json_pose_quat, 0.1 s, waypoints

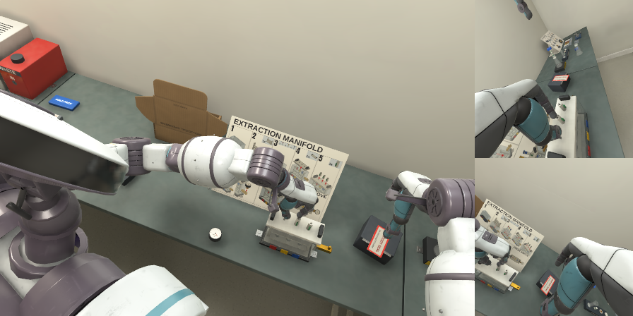R 636 -404 417, 0 0 -100, 95 31 0, 59, tips 22 3 153, 21 113 155, 9 54 93. L 622 -201 201, 4 -3 -100, -75 66 -4, 7, tips 21 -39 153, 23 -78 155, 9 -55 93. Camera 39 -313 1063, 56 33 -76, 61 -78 11
{"right": {"position": [0.636, -0.404, 0.417], "rotation": [0.000, 0.588, 0.809, -0.002], "gripper": 0.059, "thumb": [0.022, 0.003, 0.153], "index": [0.021, 0.113, 0.155], "middle": [0.009, 0.054, 0.093]}, "left": {"position": [0.622, -0.201, 0.201], "rotation": [0.011, -0.411, 0.911, -0.019], "gripper": 0.007, "thumb": [0.021, -0.039, 0.153], "index": [0.023, -0.078, 0.155], "middle": [0.009, -0.055, 0.093]}}

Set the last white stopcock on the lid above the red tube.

{"right": {"position": [0.636, -0.403, 0.417], "rotation": [-0.002, 0.589, 0.808, -0.003], "gripper": 0.060, "thumb": [0.022, 0.002, 0.153], "middle": [0.009, 0.054, 0.092]}, "left": {"position": [0.609, -0.154, 0.208], "rotation": [0.012, -0.452, 0.892, -0.019], "gripper": 0.010, "thumb": [0.021, -0.037, 0.153], "index": [0.023, -0.081, 0.154], "middle": [0.009, -0.055, 0.092]}}
